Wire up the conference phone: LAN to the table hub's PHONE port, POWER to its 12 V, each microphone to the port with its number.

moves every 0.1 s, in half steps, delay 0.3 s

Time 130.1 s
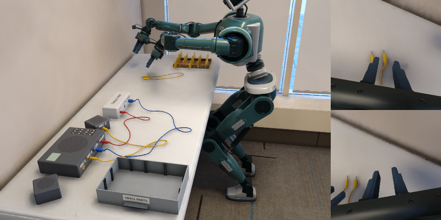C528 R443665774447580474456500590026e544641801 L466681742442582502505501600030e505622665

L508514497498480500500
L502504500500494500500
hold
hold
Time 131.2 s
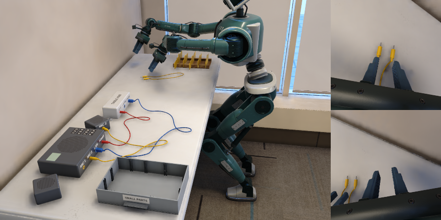C528 R443665774447580473456500590026e544641801 L469687740443581487479501598030e508626673

L485514486500498500495
L473526473
L468534469500498500500
L473532476500498500500
L481532483
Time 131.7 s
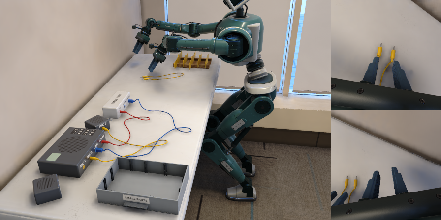C528 R444665774447580473456500590026e544641801 L468688739443581487478501598028e507627673

L486530492
L493522497
L500514500
L500506500
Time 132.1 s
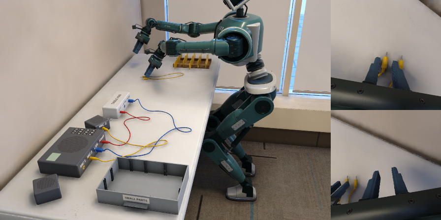C528 R443665774447580474456500590026e544641801 L462695733444582486477501597025e506630669

hold
hold
L500502500500500500474
hold
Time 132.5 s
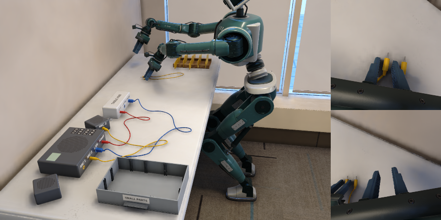C528 R443665774447580474456500590026e544641801 L462698733444581486477501597026e507632670

hold
hold
hold
hold
L500482500
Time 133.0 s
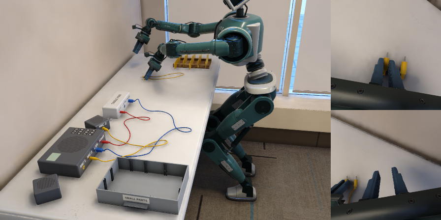C528 R443665774447580474456500590026e544641801 L462698733444581486477501597011e507632670

L500448498500504500500
L494422489500512500500
L490418477500522500500
L485430464500530500500
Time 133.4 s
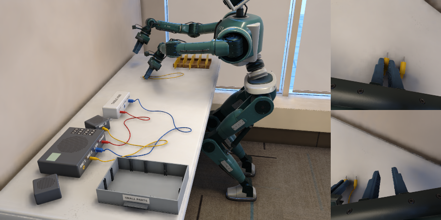C528 R443665774447581473456500590026e544641801 L462695733444581486477501597010e506631669

L483448452500534500500
R514510485500504500504 L479462443500534500500
R539528458502510500500 L476476435500534500500e499474405
R558540440502514498500 L477484429500534500500e506480399
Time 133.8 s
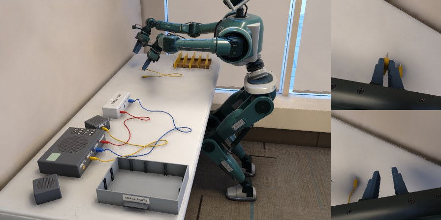C528 R443665774447580473456500590026e544641801 L459679727442581497496501600010e503621658

R563542433500514498500 L476484427500532500500
R563542433500514498500 L474484427500532500500
R563544435502514498500 L474484427500534500500
R563544435502514498500 L476486427500534500500
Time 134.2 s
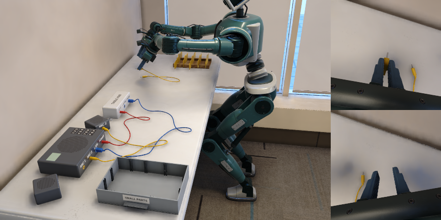C528 R454673762445581479464500593030e550648805 L454674710444581513525501597010e503616630

R563544433500514498500 L478486427500534500500
R547534448500512498500 L484488444500526500500
R522516476 L491494473500512500500
hold
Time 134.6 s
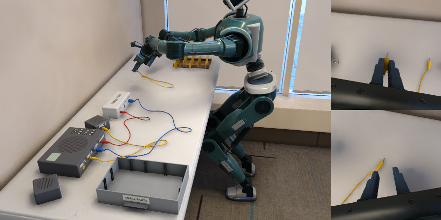C528 R468683748445582485474500597030e553655805 L448671694449582528549501587010e509616611

hold
hold
hold
hold
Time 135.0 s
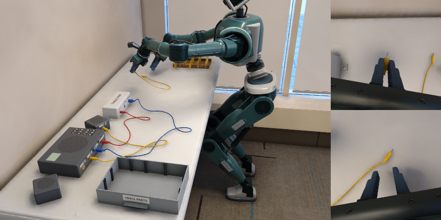C528 R471685745445582487477500597030e553656804 L447670691451582530553501585010e510617608

R500498498
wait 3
R496460499500514500500
R493420495500530500500
R495404493500536500500
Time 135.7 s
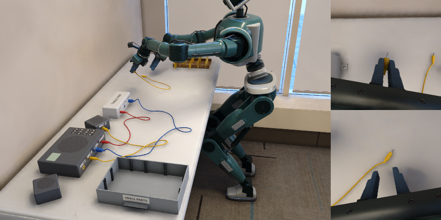C528 R471685745445582487477500597030e553656804 L447670691451582530553501585010e510617608

R495406495500536500500
R492416489502534500500
R488434482502534500500e455448457
R490490479500536500500e469466463
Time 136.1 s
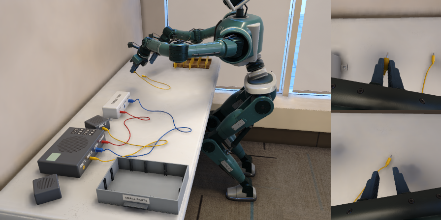C528 R470668744443582498498500600030e544648798 L447670691451582530553501585010e510617608

R492548481500536500500e482492471
R495582487502534500500e489506476
R499592492502534502500e492508479
R501594496500534502500e494516477
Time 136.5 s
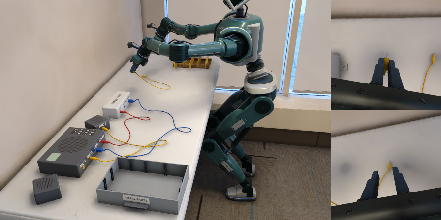C528 R468660740445583514525500597030e537642790 L447670691451582530553501585010e510616608

R501586496500532500500e491512471
R501554496500520500500e492502481
hold
R502500500
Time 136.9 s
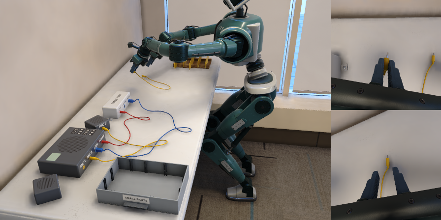C528 R468678738450582527546499589030e536644786 L447670691451582530553501585010e510617608

hold
hold
hold
R484516511500500500496
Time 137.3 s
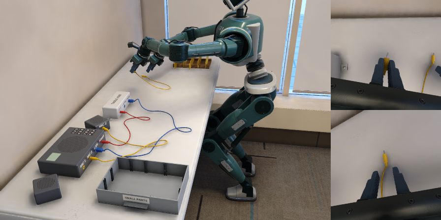C528 R468685738452582531554499584030e535644783 L447670691451582530553501585010e510617608

R468530522
R464534525
R466532523
R473532519
R482530513
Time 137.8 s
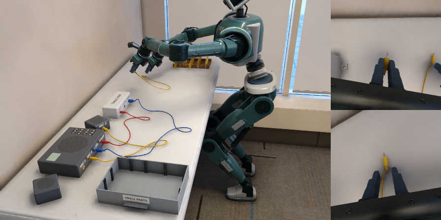C528 R463689741453582531554499584026e535645783 L447670691451582530553501585010e510617608

R493522505
R498514500
hold
hold
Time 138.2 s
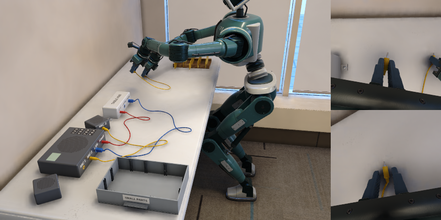C528 R458695745452582531554499584026e535647782 L447670691451582530553501585010e510617608

hold
R500506500
R500508500500500498474
hold
hold
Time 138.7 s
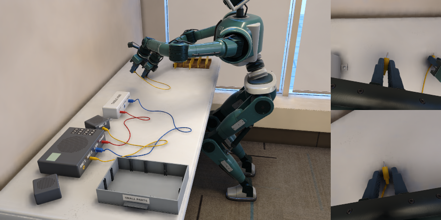C528 R458697745452582531554500584026e536648782 L447670691451582530553501585010e510617608

R503508508
R503502508 L500492502
R501474506 L500458500
R499440504 L500418502e504462501
